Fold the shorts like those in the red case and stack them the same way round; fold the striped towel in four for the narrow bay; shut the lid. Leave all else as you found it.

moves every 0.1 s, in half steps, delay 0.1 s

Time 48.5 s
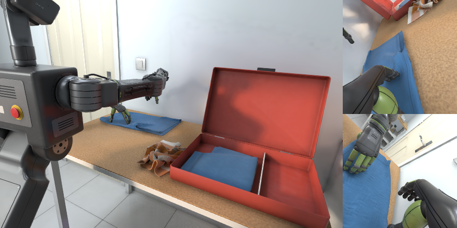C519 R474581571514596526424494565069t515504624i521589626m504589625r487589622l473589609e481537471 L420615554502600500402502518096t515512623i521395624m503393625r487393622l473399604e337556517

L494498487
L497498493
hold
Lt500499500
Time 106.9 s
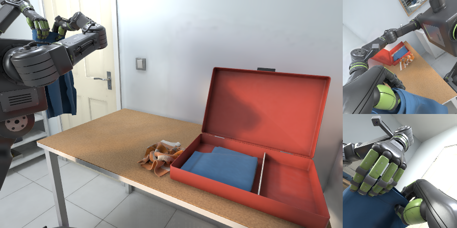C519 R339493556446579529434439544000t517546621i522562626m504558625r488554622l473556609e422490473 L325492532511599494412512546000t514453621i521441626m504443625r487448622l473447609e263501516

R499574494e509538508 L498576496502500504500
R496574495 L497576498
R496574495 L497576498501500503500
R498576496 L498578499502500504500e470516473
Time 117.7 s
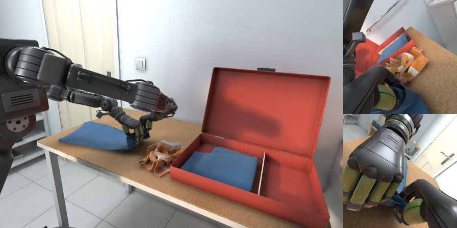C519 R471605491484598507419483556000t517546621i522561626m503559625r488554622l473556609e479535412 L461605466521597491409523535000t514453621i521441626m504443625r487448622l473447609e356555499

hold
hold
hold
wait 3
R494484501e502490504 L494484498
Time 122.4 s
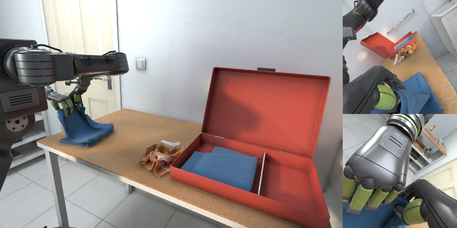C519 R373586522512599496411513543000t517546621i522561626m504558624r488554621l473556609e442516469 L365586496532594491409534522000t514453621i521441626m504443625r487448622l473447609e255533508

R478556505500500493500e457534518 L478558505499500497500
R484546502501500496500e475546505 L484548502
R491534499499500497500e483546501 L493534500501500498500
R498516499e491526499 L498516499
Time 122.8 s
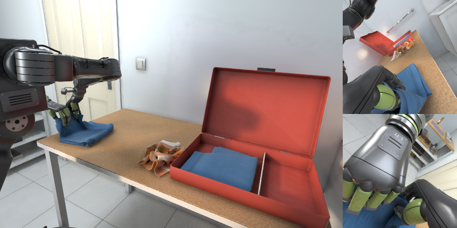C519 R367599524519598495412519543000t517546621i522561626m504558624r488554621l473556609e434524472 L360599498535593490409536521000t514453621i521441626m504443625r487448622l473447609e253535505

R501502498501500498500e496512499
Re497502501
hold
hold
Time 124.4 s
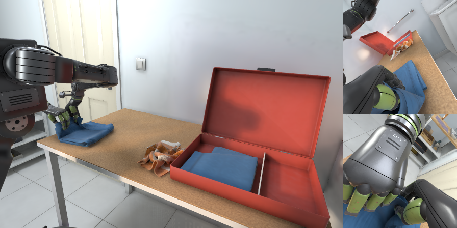C519 R365605525523597494413524542000t517546621i522561626m504558624r488554621l473556609e431530472 L359605498537592490410538522000t514453621i521441626m504443625r487448622l473447609e253538503

R493512500499500494500t501519491i498483494e480518501 L494512498499500497500
R496506499t500510495i498488496m501498499r500504500l500504500e484516502 L496506499t503490495i500511496m500503498r500496500l499496500
R496500499t499492501i499499499m501506500r500508500l499510500e491512499 L496500499t502508501i500499499m500494500r500490500l499492500
Rt498480503i500507500m500511501r500513500l500513500e493510500 Lt501521503i500490499m500489500r500486500l500487500
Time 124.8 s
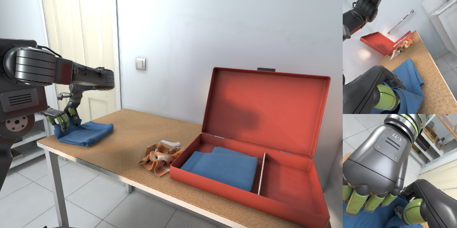C519 R364608525527596493414527542000t517545621i521561626m504558625r488556621l472558609e427533473 L357608499539592489411540521000t514453621i521441626m504442625r487446622l472444609e252540501

Rt498478503i500509500m500511501r500512500l500511500 Lt501523503i499489499m500488500r501491499l500490500
Rt499484502r500510500l501507500 Lt500517502i500491500m500493500r500491500l500492500
Rt500494501i500503500m500502500r500507500 Lt500506500l500494500
Rt500499500 Lt500501500
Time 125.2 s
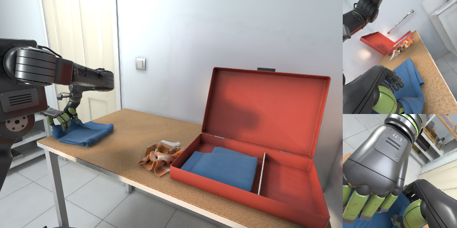C519 R364608525527596493413527542031t515524624i521570625m504570626r488570621l473571609e427535472 L357608499539592489411540521030t515476624i521431625m504431625r488432622l472432609e251540501

R498496499t500501500 L498496499r500499500
R492494502m500499500 L493494500l500499500
R482490502r500499500e482510502 L484490502
R472484506e473518501 L472484506
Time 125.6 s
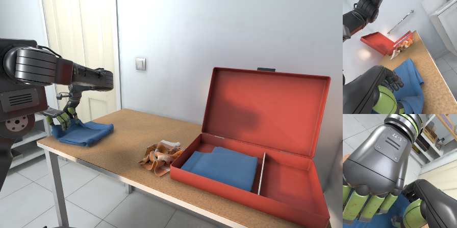C519 R362607526526596493413527542031t515524624i521570625m504570626r487573621l473572609e426534473 L355607499539592489411540521030t515476624i521430625m504430625r487430622l472429609e251539501

R466476509r500498500e465518503 L466476509
R463466509e462506506 L463468509
R466458509 L465458510
R472448506r500499500 L471448507
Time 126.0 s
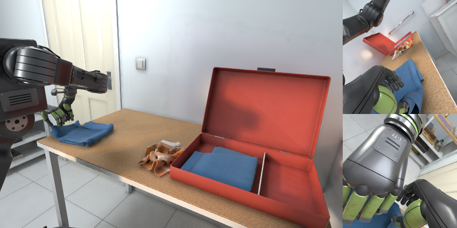C519 R355602528526596492413527542030t515524624i521570625m504569626r488571621l473572609e420537473 L348602501539592489411540521031t515476624i521430625m504430625r487430622l472428609e246533498

R482442502 L482442505
R491440499 L493440500
R499448497 L501448498
R502470497 L502472497
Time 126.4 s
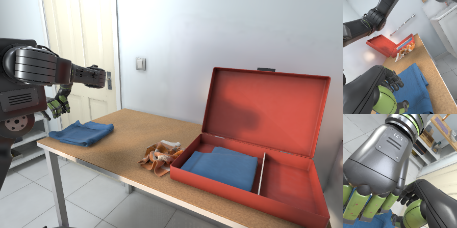C519 R351590529526596493413527542030t515524624i521570625m504569626r488570621l473572609e417532475 L344590503539592489411540521030t515476624i521430625m504430625r487430622l472428609e242522495

R502490497
L501498498
hold
hold
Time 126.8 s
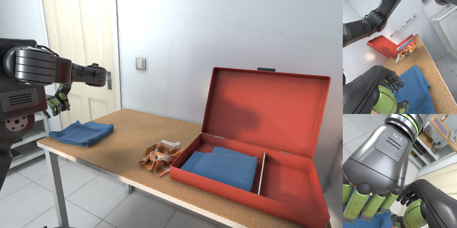C519 R351588529526596493413527542030t515524624i521570625m504569626r488570621l473572609e417530476 L344588503539592489411540521030t515476624i521430625m504430625r487430622l472428609e241520495

R515488495501502503500 L505488496499498502500
R535478494502506504500 L509478497499496504500
R557466494505512508500 L514468497497492508500
R569460493505514510500 L517462497495490511500
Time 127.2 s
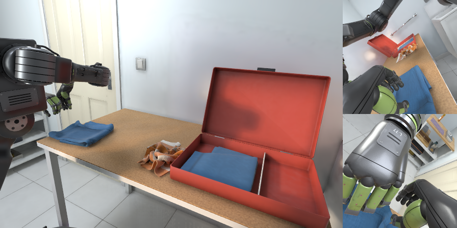C519 R356585529524597493414525545030t515524624i521570625m504569626r488570621l473572609e422530475 L345585503537592489410538519030t515476624i521430625m504430625r487430622l472428609e241519495

R576460490504514512500e580488473 L517458497497490512500
R579464489504514512500e577488469 L516460498497490512500
R580468490502514511500 L513462502495490511500
R580476490502514511500 L512464503495490511500
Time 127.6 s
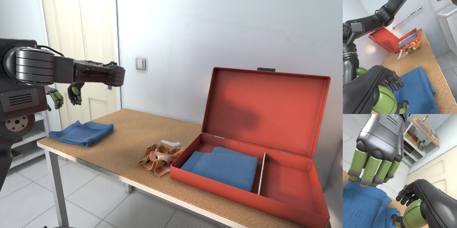C519 R372577527515599495418515555030t515524624i521570625m504569626r488570621l473572609e439527469 L348577503529595489405530511030t515476624i521430625m504430625r487430622l472428609e241518495

R582486491503512509500 L511468505495490511500
R585492491505510508500 L508470505497488512500
R586494489503508507500 L506470509499486509500
R583498490503508507500 L507472512500486507500
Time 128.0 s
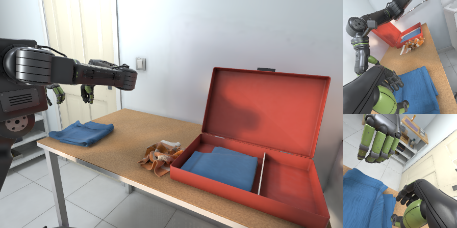C519 R390574526507600497422508562030t515524624i521570625m504569626r488570621l473572609e454529459 L349571505522597489402522503030t515476624i521430625m504430625r487430622l472428609e243519497

R583498490502506504500 L509476515500486507500
R585498491502504504500e537500458 L510478518500486507500
R585498491502504504500e536498456 L510478521500486507500
R585500491502504504500e532498459 L509478523502486508500
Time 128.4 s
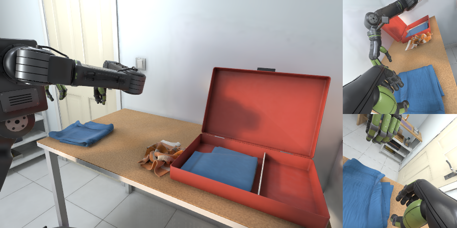C519 R408574524503600498425504566030t515524624i521570625m504569626r488570621l473572609e464530449 L351566509518598491402517492030t515476624i521430625m504430625r487430622l472428609e244520499

R585500491502504504500 L511480524502486508500
R580498490502504504500 L509482523501486506500
R566498491501504503500 L508486517499490504500
R548498493 L506490513501492503500
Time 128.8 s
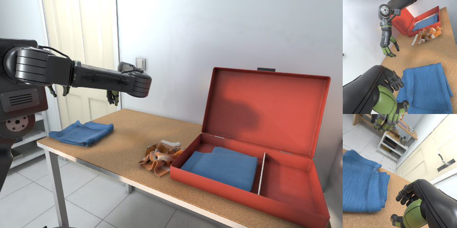C519 R426574523500600500427500568030t515524624i521570625m504569626r488570621l473572609e470530439 L353562514513599493402512482030t515476624i521430625m504430625r487430622l472428609e248523503

R524498496502502501500
R507498497
L499498497
hold
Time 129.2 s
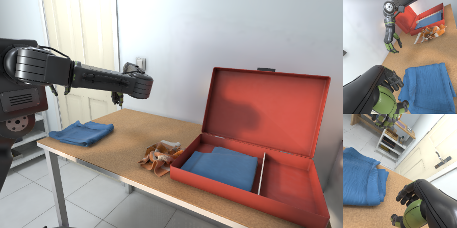C519 R430574522500600500428499569030t515524624i521570625m504569626r488570621l473572609e472531436 L353561516513599493403511480030t515476624i521430625m504430625r487430622l472428609e249524504

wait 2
R497500498500502500500 L511504490501502503500r500499500l500499500e513506513
R493504500500506500500t500499500m500501500r500501500l500501500 L519512482502506504500t500501500i500499500m500498500r500498500l500498500
R488510500500510500500 L530518472502510504500
R486512500500512500500i500501500l500501500 L538524467502510504500t500502500i500498500m500498500r500498500l500498500
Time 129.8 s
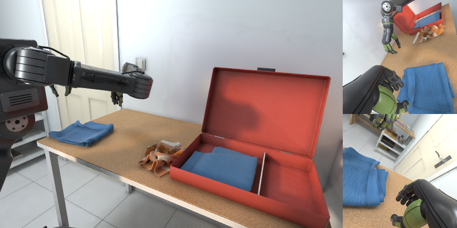C519 R429575522500600500429500570030t515524624i521570625m504570626r488570621l473572609e472531437 L355563515511599494402510482031t515476624i521430625m504430625r487429622l472428609e251525506

R486514500500512500500t500499500m500501500 L543528464503512507500t500502500
R484514502500514500500t500499500i500501500r500501500l500501500 L543526464503512507500t500503500i500497500m500498500r500498500l500498500
R484514499500514500500i500501500 L543526464504512505500l500498500
R484514499500514500500t500499500i500501500m500501500r500501500l500502500 L542528465504512505500t500503500i500497500m500497500r500497500l500497500
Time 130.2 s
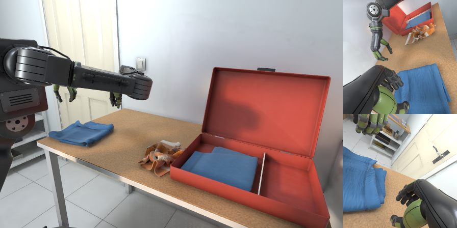C519 R426578523500600500436500577033t515523624i521571626m504571626r488571621l473573609e471532437 L363569508506600495401506490035t515478624i521428625m504428625r487427622l472425609e262534513

R484516499500514500500r500501500 L542528465503512507500
R481516500502514501500t500498500i500501500m500502500r500502500 L542528465503514507500t500503500i500498500m500497500r500497500l500497500
R481516500502516501500i500501500r500501500 L541528467504514505500
R482516498500516500500i500502500r500501500l500502500 L541530467504514505500t500503500i500497500m500498500r500498500l500497500
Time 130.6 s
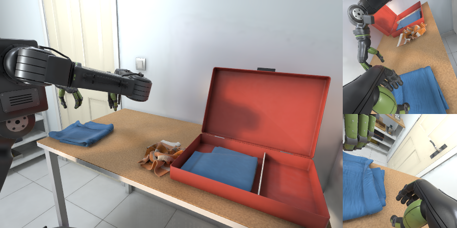C519 R423582524500600500445500583035t515522624i521572626m504572626r487573621l473575609e471534437 L372575501501600497400501500041t515481624i521425625m504425625r487424622l472422609e275542518

R482518498500518500500m500501500r500501500e495502508 L541532467503516507500
R481520500500518500500t500498500i500502500m500502500r500502500 L540532469505516508500t500503500i500497500m500497500r500497500l500497500
R481520500501518498500 L540532469505516508500
R481522497501520498500t500498500i500502500m500502500r500502500l500502500 L539534470503516507500l500499500
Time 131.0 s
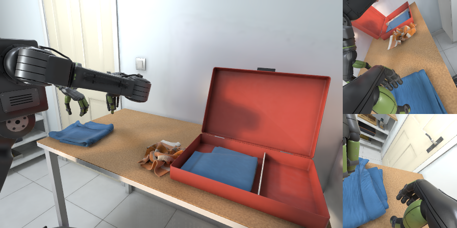C519 R419586524500600500456500590038t515520624i521574626m504574626r487574621l473576609e470535438 L381583494496600499401496512047t515484624i521422625m504422625r487422622l472419609e288549520

R477524495500518500500 L537536472502512504500
R477524495500514500500t501498500i500502500m500502500r500502500l500502500 L537536472502508504500
R476526494500514500500 L537536472502508504500
R474526492502514501500t500497500i500502500m500502500r500502500l500502500 L538536475501508503500i500499500r500499500l500499500
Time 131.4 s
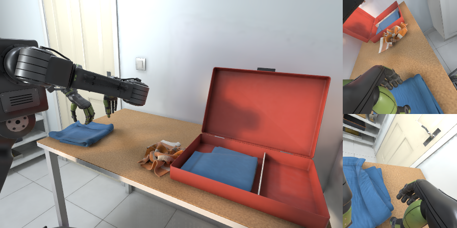C519 R415592523500600500468500595042t515519624i521576626m504576626r487576621l473578609e467540440 L390591489491600502403491521050t515486624i521421625m504420625r487420622l472418609e301554520

R473530490502514501500t500498500 L538538475501508503500
R475532491500516500500t500497500i500502500m500502500r500503500l500503500 L535538475501508503500t500501500m500499500
R477536492500520500500r500502500 L530542479502510504500
R481540492500520500500 L523546484502510504500
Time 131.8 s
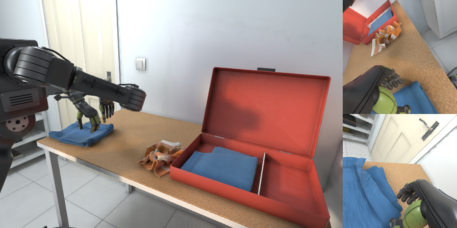C519 R409599522500600500479500598047t515516624i521578626m504578626r487579621l473580609e464546440 L398599484489599503404488527050t515486624i521420625m504420625r487419622l472417609e311559517

R489544495500512500500 L511552490501506503500
R495546497 L502554497
R498540499 L498546499
R498530499e493508500 L498532499e496506495
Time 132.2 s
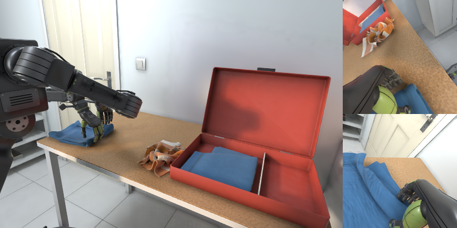C519 R407607521500600500489500599049t515515624i521579626m504579626r487580621l473582609e460553440 L401609482486599504406485532051t514486624i521420625m504420625r487419622l472417609e315563514

R498514499 L498514499
L498504499
R499500497 Lt501500500
Li500498501
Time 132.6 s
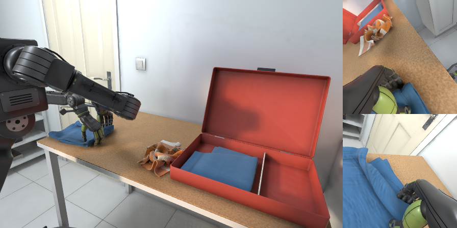C519 R407613521500600500488500599049t515514624i521579626m504579626r487580621l473582609e459554440 L401615482487599504406486531051t515487624i521421625m504420625r487419622l472417609e314563513

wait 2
R498498499
R497498501 Li500497500
hold
Li500496500
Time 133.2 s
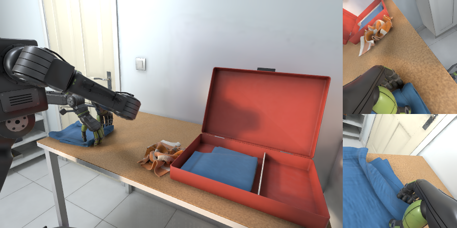C519 R407613521500600500488500599049t515514624i521579626m504579626r487580621l473582609e459554440 L401615482487599504406487532051t515487624i521421625m504420625r487419622l472417609e314563513

hold
Lt500500501
Li499496501
Li499495501
hold
R499498497503502499500
R501496496512504500500 Li500494500
R502494497519504503500 L497504501502500501500t501501499
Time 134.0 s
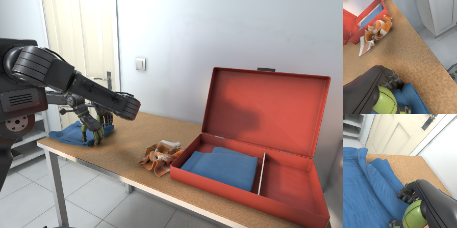C519 R407613521500600502489498599049t515514624i521579626m504579626r487580621l473582609e459554439 L401615481487599504406487532051t515486625i521421626m504419625r487419622l472417609e314563513

R504492498522504503500 Li500494500
R504490501525506502500 Li500494500
R504492505525508502500
R507494507523508501500
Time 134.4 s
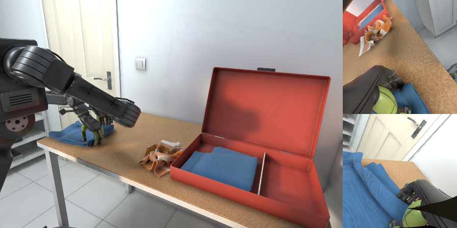C519 R407612522499598519493481598049t515514624i521579626m504579626r487580621l473582609e460559433 L401615482488599504406487532052t515487624i521421625m504419625r487419622l472417609e314563513

R508494513521508501500
R509494515519510500500 Li500493500
R508494517514510500500
R508496517510510499500
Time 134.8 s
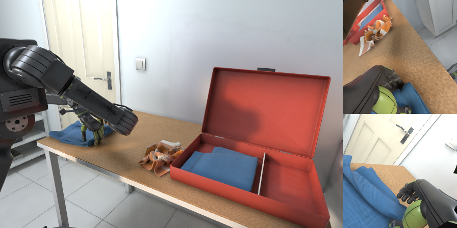C519 R409611525500594533500467594050t515514624i521579626m504579626r487580621l473582609e458564428 L401615482487599504406487532052t515487624i521420625m504419625r487419622l472417609e314563513

R508498517507510500500
R507498514504508501500
R505498508503504499500t499503500e498500506 Lt500500501
R502498501
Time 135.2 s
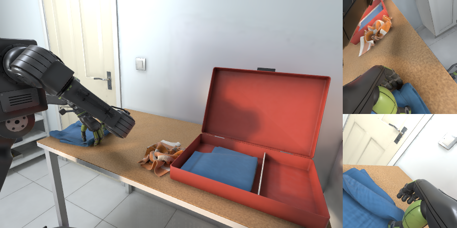C519 R411610528502593537505463593052t516511625i521579626m504579626r487580621l473582609e455567428 L401615482487599504406487532052t515487624i521420625m504419625r487419622l472417609e314563513

Rt498505500
Lt500499500
R502498501t498506500
R503498507t498506499
R504498512t498506499
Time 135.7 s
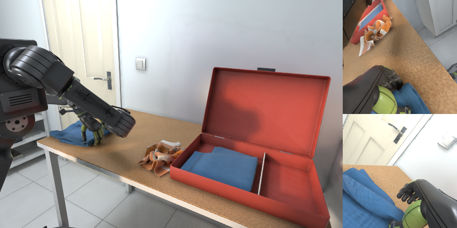C519 R411610529502593537506463593051t515512625i521579626m504579626r487580621l473582609e455567428 L401615482487599504406487532052t514487625i521420625m504419625r487419622l472417609e314563513

R505498518
R507498522t499505500
R508498524
R508500524 Lt501500499
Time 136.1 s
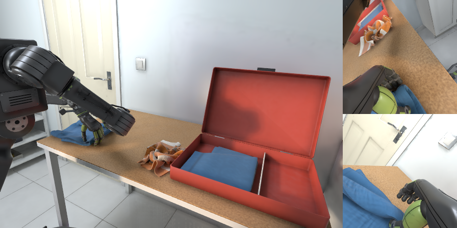C519 R412610533502593537506463593050t515514624i521579626m504579626r487580621l473582609e454566430 L401615482487599504406487532052t514486625i521420625m504419625r487419622l472417609e314563513

R508500524t499505499
R509500523 Li500493500
R509500520 Lt501500500i500493501
R506500516
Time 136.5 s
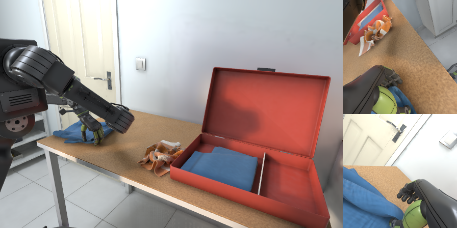C519 R414611538502593537506463593048t515516624i521579626m504579626r487580621l473582609e453565434 L401615482487599504406487532051t515486624i521420625m504419625r487419622l472417609e314563513

hold
Rt498502500
hold
Rt498501500
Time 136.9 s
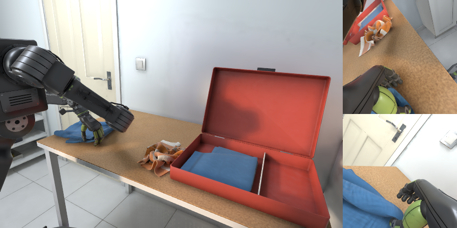C519 R414611540502593537506463593049t515515624i521579626m504579626r487580621l473582609e453565435 L401615482488599504406487532051t515486624i521420625m504419625r487419622l472417609e314563513

hold
Rt499501500 Li500492499
hold
R500498500
Rt499501500
Lt500501501
Rt499501500 Li500493501
hold
Rt499501500
hold
hold
Lt499501500
hold
hold
Rt500501500
Lt500501499
hold
hold
hold
Lt500499500i499493500
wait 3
Li500493500
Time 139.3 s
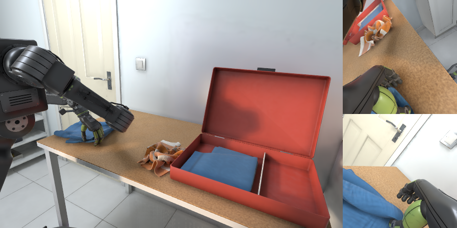C519 R414611540503593537506463593050t515514625i521579626m504579626r487580621l473582609e453565435 L401615482488599504406487532052t515487624i521420625m504419625r487419622l472417609e314563513

hold
hold
hold
Rt499500501
hold
Rt499501500 Li500493500
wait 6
Rt499501499
hold
hold
hold
hold
Rt499501500
hold
hold
hold
hold
Rt499501501
R501494498498498499500 L500498500
R499486497496492499500 L500490500500500500500i501493501
R499472494490484501500 L500472500499500494500
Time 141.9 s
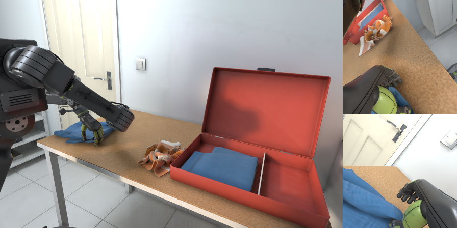C519 R414610540502593536504464593050t515514625i521579626m504579626r487580621l473582609e453564435 L401614482487599504406487532054t515486624i521416625m504419625r487419622l472417609e314563513

R497456491486478500500t499502500e541436522 L500452500498500492500i500503500
R493450488485474497500e541424525 L497444501498498492500t501494500i499501500m500501500r500501500l500502500
R496458488486472496500t500500499 L497452501499498494500t501485499i499506500m500504500
R499468490488470497500 L496464502498498496500t500501500i500503499m501500500r500500499l500499500
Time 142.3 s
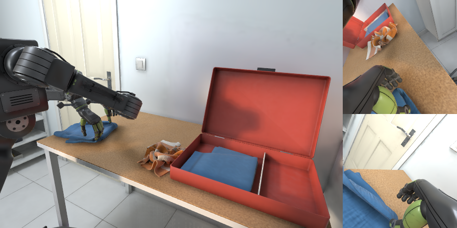C519 R414602538498596527489473596049t514515625i521579626m504579626r487580621l473582609e460553439 L401605482493600503405492531051t515483624i521415626m504420625r487420622l472418609e312561515

R507476490489468495500 L498472503498498496500m500499500r500499500
R511480490492468495500t501499500i500501500m500501500 L497476508499498497500i500502500r500499500l500499500
R515480488492468495500 L496476507499498497500
R518480488491468496500 L495476508
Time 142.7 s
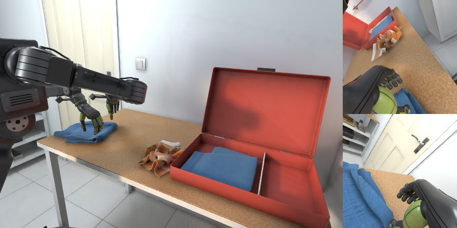C519 R416597536496598519466481592050t515514624i521579626m504580626r487580621l473582609e466539442 L401600483495600502405495530051t515485624i521419625m504420625r487419622l472417609e311559517

R520478487491468496500 L494474513499498497500
R524476485490468493500r500501500 L493472514499496497500
R527476484490468493500 L493472514
R528476483492468495500 L495472516499498497500
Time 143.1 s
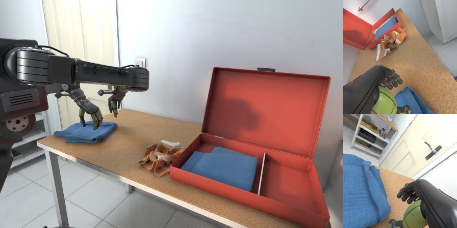C519 R421592533497599511444489582051t515514624i521579626m504580626r487580621l473582609e468527444 L400594486497600501404497528051t515486624i521420626m504420625r487419622l472417609e308557518

R528476483491468496500 L493470517499498497500
R529476481491468496500t500499500i500501500l500501500 L492470516499496497500
R532474480492466495500 L492468519
R530478484493470496500 L492472516499498497500
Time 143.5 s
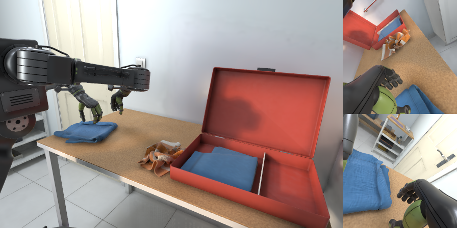C519 R428587529498600504426496567051t515514624i521580626m504580626r487581621l473582609e469526443 L399588490499600501403499526051t515486624i521420626m504420625r487419622l472417609e306554520

R522482488493478496500 L494478513
R514488490495486497500 L495484508
R506492494
R499496497500498500500
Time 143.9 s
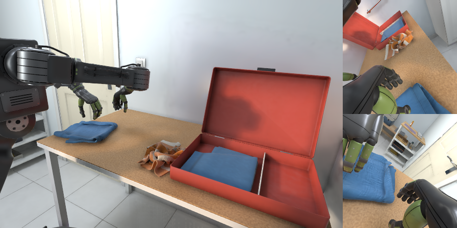C519 R432584527500600500417500556052t515513624i521580626m504580626r487581621l473583609e469525444 L398584493500600500403500526051t515486624i521420626m504420625r487419622l472417609e304551521

hold
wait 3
L497498501
hold
hold
